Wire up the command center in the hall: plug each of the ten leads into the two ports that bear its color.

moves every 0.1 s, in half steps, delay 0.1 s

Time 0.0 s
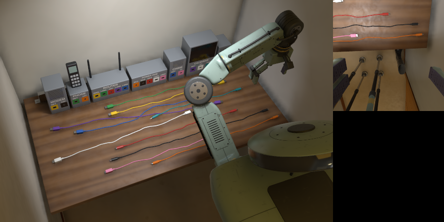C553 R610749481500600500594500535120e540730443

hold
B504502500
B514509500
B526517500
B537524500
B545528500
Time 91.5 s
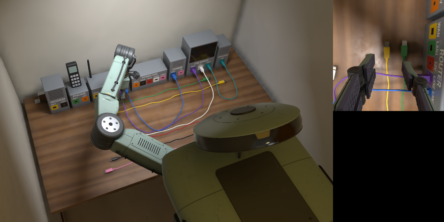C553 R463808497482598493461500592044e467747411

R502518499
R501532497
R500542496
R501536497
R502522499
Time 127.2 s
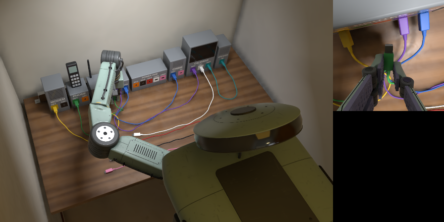C553 R458815501499600504597500526014e463757408

R468528510500478500500e502506510
R474524510501486502500
R483516506501492502500
R490510506500494500500
hold
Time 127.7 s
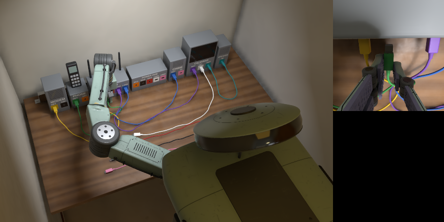C553 R452820503499600503592500538014e464758411

hold
hold
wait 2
R498500505501498502500
R496500512501496502500
R495502515
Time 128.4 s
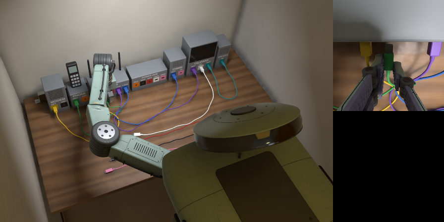C553 R452821504498600503592500540014e464759413

R494502513
R492500514
R493500515
R493500520
R491500523
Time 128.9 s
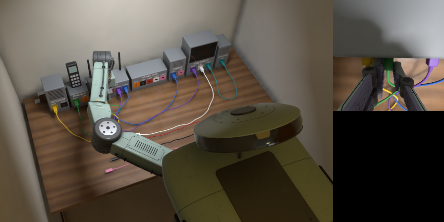C553 R450821507498600503591500541014e465760416

R491500523
R491502521
hold
hold
R495502510
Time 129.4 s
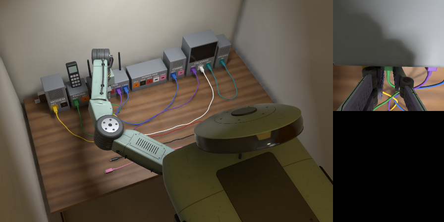C553 R450821509499600501591500541014e466761420

R498502505
R499500503
R500500500504500500500
hold
hold
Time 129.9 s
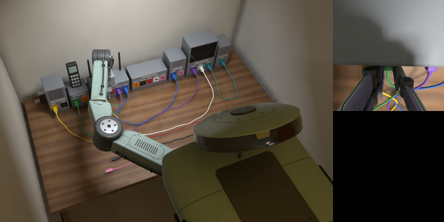C553 R450821509498600503591500541014e465761418

R501500502500500500510
R500500500500500500508
hold
R500500500
hold
hold
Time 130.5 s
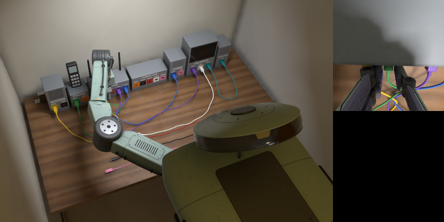C553 R450821509498600503591500541021e465761418

R500498500
R501492497
R502484495e501484491
R508470488500494500500
R516460479500484500500
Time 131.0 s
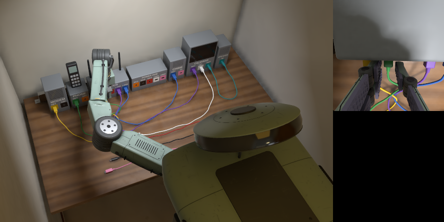C553 R451817508498600503590500543022e465758416

R525462471500470500500
R535470463500456500540e498466460
R541478456500448500540
R545486451499444498540
R547494448499442498540
